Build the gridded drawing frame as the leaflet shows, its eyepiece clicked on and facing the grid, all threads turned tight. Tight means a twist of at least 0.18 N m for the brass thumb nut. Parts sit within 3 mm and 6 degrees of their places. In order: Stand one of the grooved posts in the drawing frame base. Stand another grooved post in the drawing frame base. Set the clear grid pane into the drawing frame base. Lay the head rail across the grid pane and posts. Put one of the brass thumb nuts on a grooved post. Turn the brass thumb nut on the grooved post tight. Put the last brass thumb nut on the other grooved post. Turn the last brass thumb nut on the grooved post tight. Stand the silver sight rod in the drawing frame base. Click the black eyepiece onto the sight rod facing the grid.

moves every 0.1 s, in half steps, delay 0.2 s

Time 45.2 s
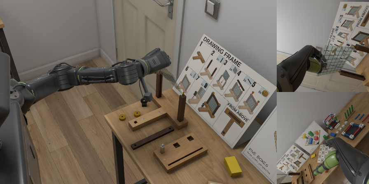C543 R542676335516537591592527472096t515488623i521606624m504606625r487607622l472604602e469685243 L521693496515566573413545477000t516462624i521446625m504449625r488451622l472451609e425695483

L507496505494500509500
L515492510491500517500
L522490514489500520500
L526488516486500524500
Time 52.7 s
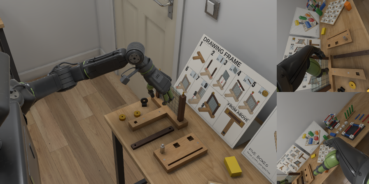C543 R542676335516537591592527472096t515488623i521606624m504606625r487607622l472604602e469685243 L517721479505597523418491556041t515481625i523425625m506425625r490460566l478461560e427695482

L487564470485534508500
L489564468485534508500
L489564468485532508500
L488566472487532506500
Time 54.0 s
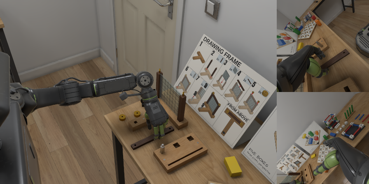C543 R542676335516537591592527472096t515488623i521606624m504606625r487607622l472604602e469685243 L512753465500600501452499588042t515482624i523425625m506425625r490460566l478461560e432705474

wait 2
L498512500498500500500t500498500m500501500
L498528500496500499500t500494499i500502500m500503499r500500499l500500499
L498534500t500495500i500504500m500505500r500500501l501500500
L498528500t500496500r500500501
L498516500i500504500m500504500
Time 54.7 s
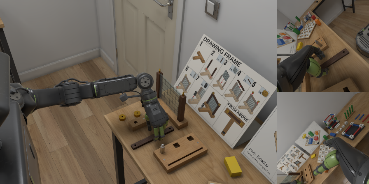C543 R542676335516537591592527472096t515488623i521606624m504606625r487607622l472604602e469685243 L512756465500600500452500588039t515479624i523425625m506426625r490460566l478461560e432706473

Lt500497500i500504500m500505500
Li500504500m500505500
Lt500497500i500504500m500504500
Lt500497500i500504500m500505500
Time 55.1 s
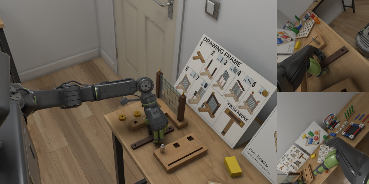C543 R542676335516537591592527472096t515488623i521606624m504606625r487607622l472604602e469685243 L512760465500600499452500588030t515476624i523430625m506432625r490460566l479461560e432708472

Lt500496500i500504500m500505500
Lt500496500i500504500m500505500
Lt500501500i500504500m501500500
Li500504500m500499500
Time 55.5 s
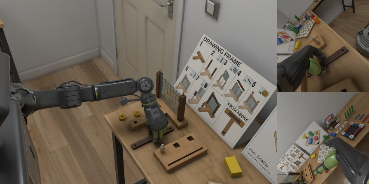C543 R542676335516537591592527472096t515488623i521606624m504606625r487607622l472604602e469685243 L512760465500600499452500588021t515473624i523435625m506438625r490460566l479461560e432708472

L498496502t500498499i500499500m500502499
L498486502t500491498i500501499m499505498r500500498l500500499
L498474500t501486497i499504499m500507498r500500497l500500497
L498464500t501485496i499507498m500507497r500500497
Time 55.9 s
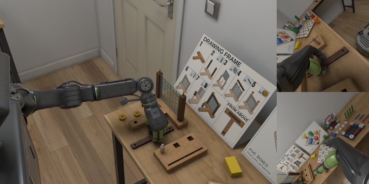C543 R542676335516537591592527472096t515488623i521606624m504606625r487607622l472604602e469685243 L512760465500600499452500588021t515474624i524438625m506438625r490460566l479461560e432708472

L498462502r500500497l501500497
L498474500m499508497r500500497
L498488500r500500497l501500498
Lr500500497l500500498
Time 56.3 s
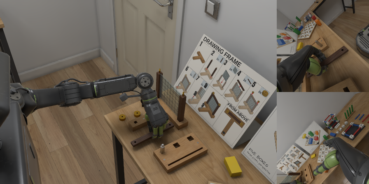C543 R542676335516537591592527472096t515488623i521606624m504606625r487607622l472604602e469685243 L512754465500600499452500588017t516471624i523438625m507439625r490460563l479461557e432706473

hold
L496496499500498500500r500499497l500500498
L487482494500490500500e477496515
L475464490500482498500
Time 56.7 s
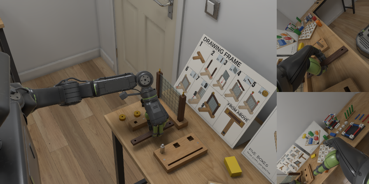C543 R542676335516537591592527472096t515488623i521606624m504606625r487607622l472604602e469685243 L512752465500600499452501588017t516471624i524438625m506439625r491460559l479461554e431706474

L462446484500474498500r499499499l500499499
L453432478500466500500
L449424478500462500500
L451424478498462498500r500499499l500499499
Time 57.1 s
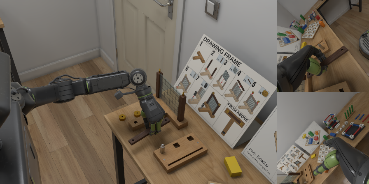C543 R542676335516537591592527473096t515488623i521606624m504606625r487607622l472604602e469685243 L508746463501600500441501581017t516471624i524438625m506439625r490459557l479460552e423705478

L458428483498462498500
L467432491498462500500
L480440501498462500500
L494448513498462500500
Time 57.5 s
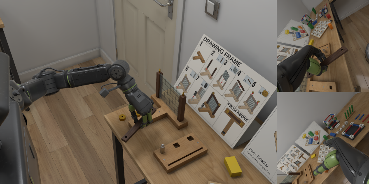C543 R541676335516537591592527473096t515488623i521606624m504606625r487607622l472604602e469685243 L498730458502600500421502561017t516471624i524438625m506439625r490458556l478459551e409701484

L510454528498462500500
L522462540500462500500
L536470552500462500500
L547476560500462498500
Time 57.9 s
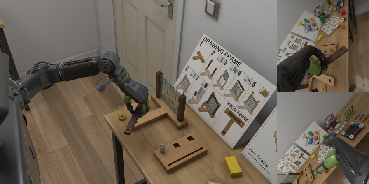C543 R542676335516537591592527472096t515488623i521606624m504606625r487607622l472604602e469685243 L497718461502600500407502537017t516471624i524438625m506439625r490458556l478459551e405696486

L552480565500462498500
L556482568500462498500
L558480570500462498500
L558482570500462498500t500487497r500499499l500499500
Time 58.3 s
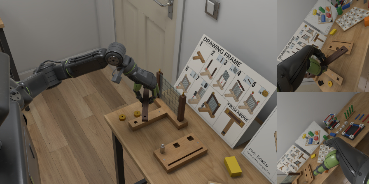C543 R542676336516537591592527472096t515488623i521606624m504606625r487607622l472604602e469685243 L507713474503600500400503509017t516471624i524438625m506439625r490458556l478459551e413695486

L558482570500462498500
L556482570500462498500
L554482567502462498500
L549488561502466498500
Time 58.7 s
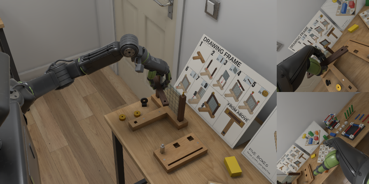C543 R542676336516537591592527472096t515488623i521606624m504606625r487607622l472604602e469685243 L520710489503600500402503481017t515471624i523438625m506439625r490457556l478458551e426693484

L536504542502476498500
L520518526502486498500
L506516511
hold
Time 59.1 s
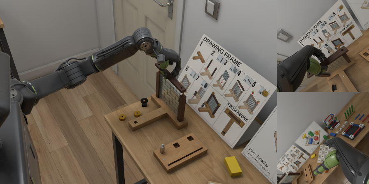C543 R542676335516537591592527472096t515488623i521606624m504606625r487607622l472604602e469685243 L530708502503600501409504458017t515471624i523438625m506439625r490457556l478458551e437689480

L498498500
hold
hold
L498500500500500502500
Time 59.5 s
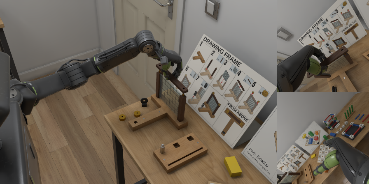C543 R541676336516537591592527472096t515488623i521606624m504606625r487607622l472604602e469685243 L532711503504600502411504455017t515471624i523438625m506439625r490457556l478458551e438689479

L498504500499498504500
L498506500
L498506500
L498506500
L498504500
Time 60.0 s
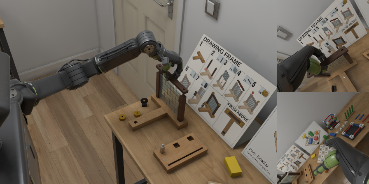C543 R542676336516537591592527472096t515488623i521606624m504606625r487607622l472604602e469685243 L532712503502600502411502455017t515471624i523438625m506439625r490457556l478458551e439689479

L498504500500500498500
L496504499503500496500
L494502497507500493500
L493500495510500489500
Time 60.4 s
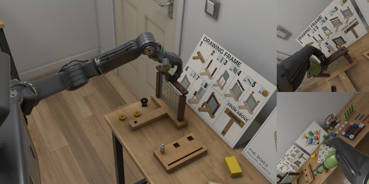C543 R542676336516537591592527472096t515488623i521606624m504606625r487607622l472604602e469685243 L532714503503600502411503455017t515471624i523438625m506439625r490457556l478458551e438690479

L495500495509500491500
L495504495509500495500
L496506497
L498506500
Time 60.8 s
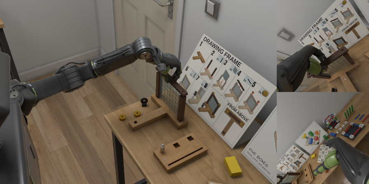C543 R541676336516537591592527472096t515488623i521606624m504606625r487607622l472604602e469685243 L531714503508599509411512455017t515471624i523438625m506439625r490457556l478458551e434693480

L501506504493500505500
L503508505487500508500
L503506505489500508500
L500506502493500507500
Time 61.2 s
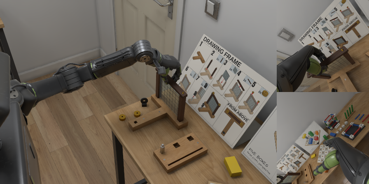C543 R542676336516537591592527472096t515488623i521606624m504606625r487607622l472604602e469685243 L531716503506600507411509455017t515471624i523438625m506439625r490457556l478458551e435693479

L498502500495500503500
L498498500498500502500
hold
L498498500
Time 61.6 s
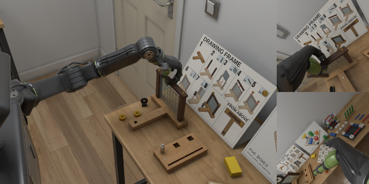C543 R542676335516537591592527472096t515488623i521606624m504606625r487607622l472604602e469685243 L532718503502600502411503455017t515471624i523438625m506439625r490457556l478458551e437692478

hold
hold
Lt500493498i500503499m500504498
Lt501500500i500501500m500501500
Lt500502500i500498500m500498500
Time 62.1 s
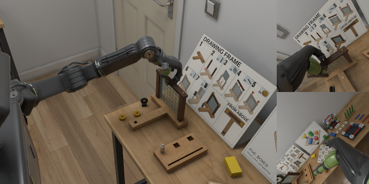C543 R542676336516537591592527472096t515488623i521606624m504606625r487607622l472604602e469685243 L532718503502600502411502455017t515471624i523438625m506439625r490457556l478458551e438692478

Lt500504500i500495500m500496500
Lt500509500i500489500m500487500r500501502l500501501
Lt500509500i500489500m500487500r500503503l501502505
Lt500505500i500493500m500491500r500502506l500501503
Lm500497500r500501504l501501505
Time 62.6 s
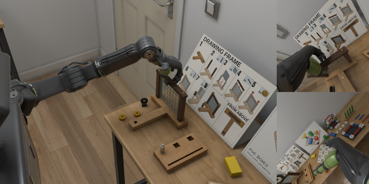C543 R542676335516537591592527472096t515488623i521606624m504606625r487607622l472604602e469685243 L532718503502600502411502455029t515477625i524432625m506433626r490458556l478458551e438692478

Ll501501504
Lr500500502
L496486499i500499500r500500502l500500502
L496464499r500500502
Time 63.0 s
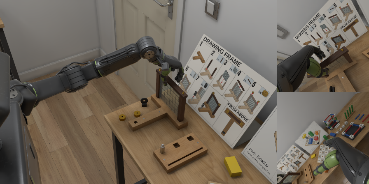C543 R542676336516537591592527472096t515488623i521606624m504606625r487607622l472604602e469685243 L532718503502600502411502455042t515482624i524426625m506425626r490460562l479460557e438692478

L483452491t500502500i500497500m500498500r500500502l500500501
L459458475500496500500i500498500r500500502
L435478461500492502500r500500502
L418498453498490502500
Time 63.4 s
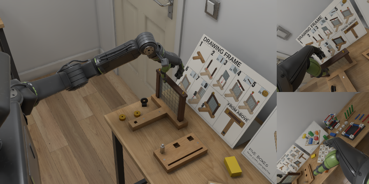C543 R542676336516537591592527472096t515488623i521606624m504606625r487607622l472604602e469685243 L531712503502600502411503455043t515482624i524424625m506424626r490460564l478460559e437690479

L415524460498490502500
L419552475498488502500e416524517
L432576493498488502500
L446588508498490502500
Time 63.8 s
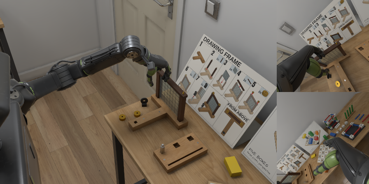C543 R541676335516537591592527473096t515488623i521606624m504606625r487607622l472604602e469685243 L515711494501600502414502449045t515483624i524423625m506423626r490460566l479461559e424694483

L455594517498490502500
L460594522498490502500
L464592521498492502500
L469588519500492500500
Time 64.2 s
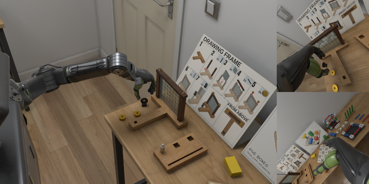C543 R542676336516537591592527472096t515488623i521606624m504606625r487607622l472604602e469685243 L503729494500600500419501442046t515484624i524423625m506423626r490460566l479461559e408699485

L475574514500494500500
L487554506
L494532501500498500500
L498512500
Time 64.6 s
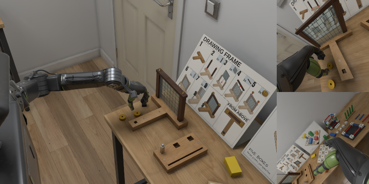C543 R541676336516537591592527472096t515488623i521606624m504606625r487607622l472604602e469685243 L496750499500600499422499437046t515484624i524423625m506423626r490460566l479461559e400704482

hold
hold
hold
L498514498t500497499i500501500m500502499
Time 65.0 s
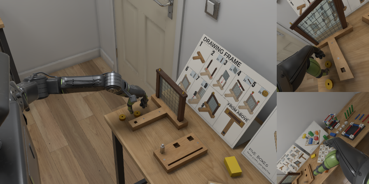C543 R542676336516537591592527472096t515488623i521606624m504606625r487607622l472604602e469685243 L496753499500600499423499437046t515484624i524423625m506423626r490460566l479461559e400705482

L498530498t500492499i500503500m500504499r500500498l500500499
L498534498t500495500i500505500m500505500r499500500l501500500
L498526500m500504500r500500501
L498514500t500498500i500504500m500504500r500500501l500500501
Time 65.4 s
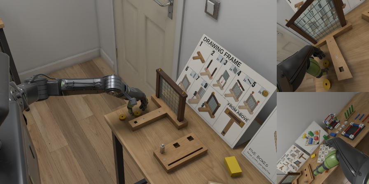C543 R542676336516537591592527472096t515488623i521606624m504606625r487607622l472604602e469685243 L496757498500600499422499437038t515479624i524425625m506426625r490460565l479461559e400706481

Lt500497500i500504500m500505500
Lt500497500i500504500
Lt500497500i500504500m500504500
Lt500497500i500504500m500505500
